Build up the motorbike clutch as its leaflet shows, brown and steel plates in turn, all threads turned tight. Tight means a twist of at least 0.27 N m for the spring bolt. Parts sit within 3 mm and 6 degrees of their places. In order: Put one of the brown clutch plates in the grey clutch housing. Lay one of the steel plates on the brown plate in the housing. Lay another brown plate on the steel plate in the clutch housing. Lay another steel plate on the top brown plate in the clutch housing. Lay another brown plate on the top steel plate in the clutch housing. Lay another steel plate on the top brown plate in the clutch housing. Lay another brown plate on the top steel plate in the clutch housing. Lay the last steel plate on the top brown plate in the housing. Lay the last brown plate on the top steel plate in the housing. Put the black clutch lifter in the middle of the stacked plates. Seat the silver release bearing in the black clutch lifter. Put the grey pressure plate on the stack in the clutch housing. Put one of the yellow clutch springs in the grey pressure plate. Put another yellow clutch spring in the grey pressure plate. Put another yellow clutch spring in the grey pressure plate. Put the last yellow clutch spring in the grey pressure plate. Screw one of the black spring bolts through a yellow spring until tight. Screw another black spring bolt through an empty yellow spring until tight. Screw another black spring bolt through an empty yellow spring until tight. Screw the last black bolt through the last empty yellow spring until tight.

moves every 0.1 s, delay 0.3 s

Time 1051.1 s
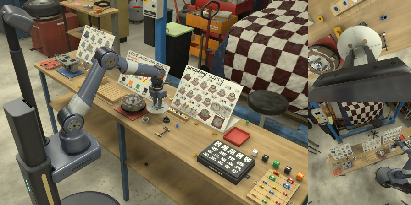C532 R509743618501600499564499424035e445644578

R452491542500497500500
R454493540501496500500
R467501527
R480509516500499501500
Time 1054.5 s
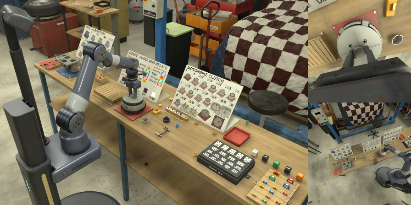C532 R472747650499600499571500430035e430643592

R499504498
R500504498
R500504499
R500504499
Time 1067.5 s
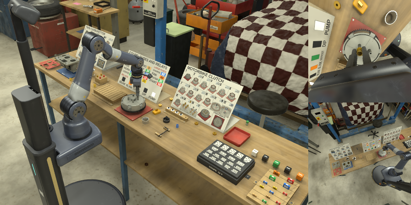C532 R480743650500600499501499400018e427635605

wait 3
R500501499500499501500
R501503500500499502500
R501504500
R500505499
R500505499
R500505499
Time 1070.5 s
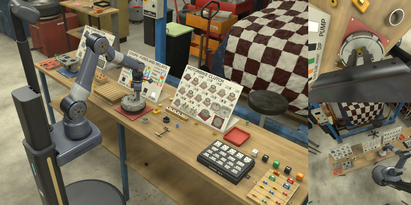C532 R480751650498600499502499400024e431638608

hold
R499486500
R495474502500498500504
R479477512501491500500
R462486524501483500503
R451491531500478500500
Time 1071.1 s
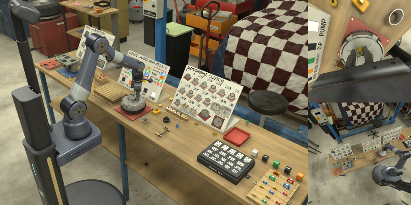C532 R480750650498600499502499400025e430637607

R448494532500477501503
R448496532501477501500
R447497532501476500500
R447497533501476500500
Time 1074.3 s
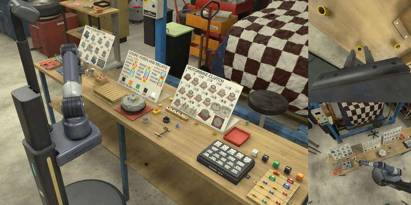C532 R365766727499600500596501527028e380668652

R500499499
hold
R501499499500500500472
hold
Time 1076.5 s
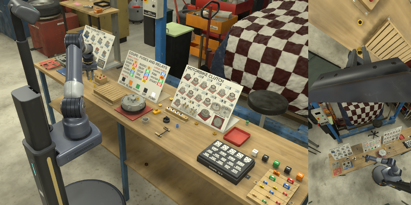C532 R395746708499600500598501520018e395645633

R554493465499504499500
R554494464499504499500
R553494465500504500500
R554493465500503500500
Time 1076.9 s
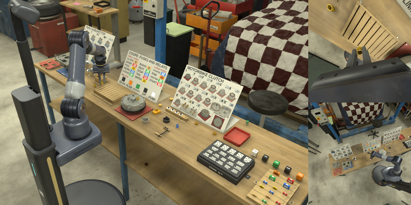C532 R416744694499600500599501515018e405638623

R554493465499503499500
R554494465499504499500
R554494466500504499500
R551495467500504499500
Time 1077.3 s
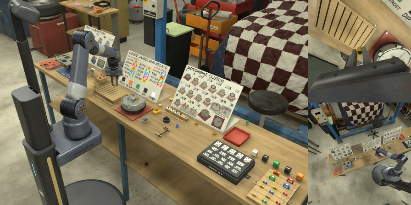C532 R443741677498600500600502509018e413635613

R538503475
R522511486
R509509495
R503503498500501500500
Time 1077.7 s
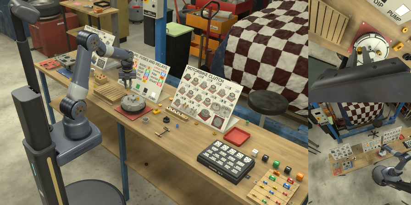C532 R466739662499600500600501503018e421634607

hold
R499499500500500500500
R499500500
hold
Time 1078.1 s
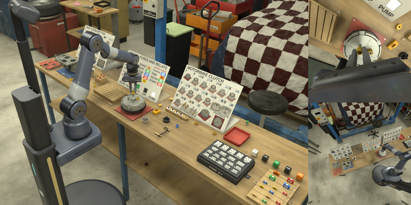C532 R472742658499600499600501502018e424635607

hold
R500499499
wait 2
R500501500500500499500
R500503500499500499500
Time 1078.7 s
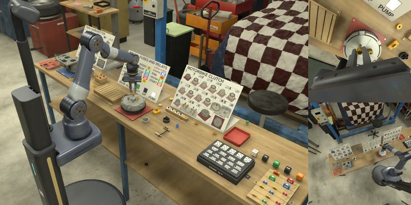C532 R472742659499600499600501502018e424635608

R500505499
R500505499
R500505499
R500504499
R500504499
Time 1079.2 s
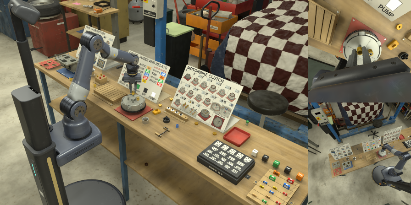C532 R472743659500600498600500502018e425636608

R500504499
R500505499
R500505499
R500504499
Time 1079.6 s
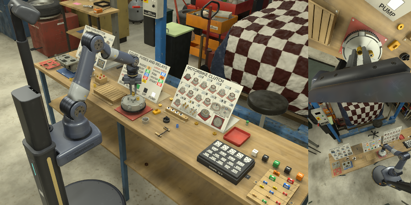C532 R472746659500600498600500502018e426636609

R500504500
R500504500
R500504499
R500503499
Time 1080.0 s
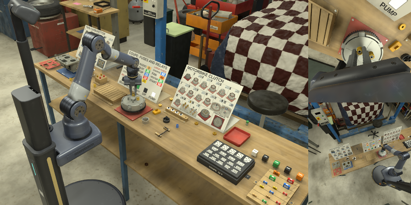C532 R472748659500600498600500502018e426637610

R500499499
hold
hold
hold
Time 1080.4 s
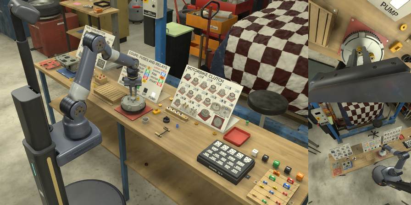C532 R472749659500600498600500502018e427638611

hold
hold
R500500499500500500510
R499500499500500500507
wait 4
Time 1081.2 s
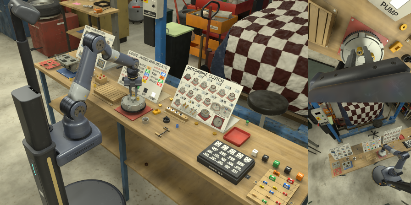C532 R472750659500600498600500502025e427638611

R499485500
R495474504500502500503
R479481517500506500500
R462493532500511500500
R452501540500513500500
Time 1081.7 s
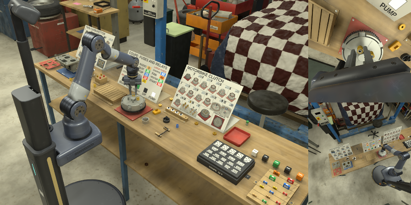C532 R472747659500600498600500502025e426637610

R451504541501514500500
R451505541501514500500
R451505541501514500503
R451505542501515501500
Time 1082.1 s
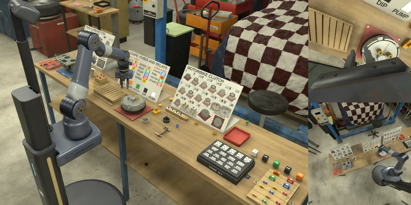C532 R455743673500600498599499485028e419636613

R451505542501515501503
R450505542501514500500
R451505541501514500500
R452505541501514501500
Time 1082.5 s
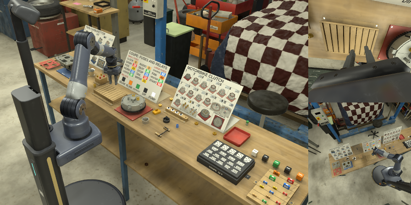C532 R433745692500600499593499463033e412639623

R452505541501514501503
R452505541501514501500
R454506539500513500500
R469513527500509500500
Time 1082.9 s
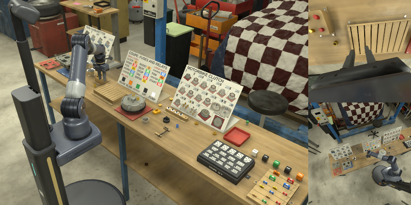C532 R411748711501600499583499444036e403647635

R483518515501505501500
R494512505
hold
hold
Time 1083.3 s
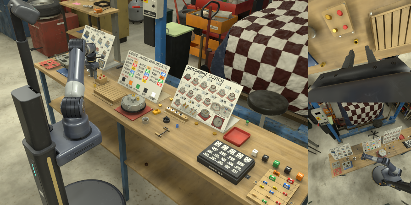C532 R395753725501600499573499431036e395659647

hold
hold
hold
R501511502500500500495
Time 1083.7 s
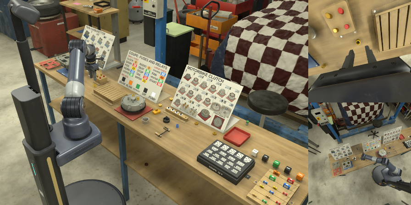C532 R394755726500600500572500431036e394661649

R502522505500500500492
R502526504
R502525502
R501522501
R500517500
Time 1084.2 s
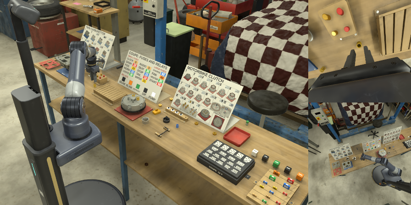C532 R394760728500600500572500431028e394664651

R500509499
hold
hold
hold
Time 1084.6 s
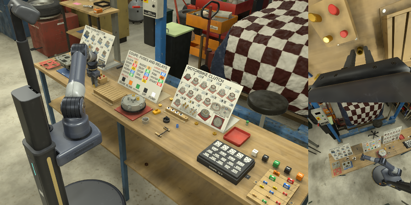C532 R394770729500600500572500431028e394669654

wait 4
R499499499501500500472
hold
R500499498
hold
hold
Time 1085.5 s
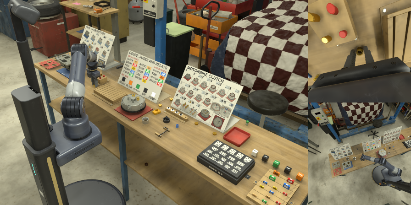C532 R394770729500600500572500431027e394669654

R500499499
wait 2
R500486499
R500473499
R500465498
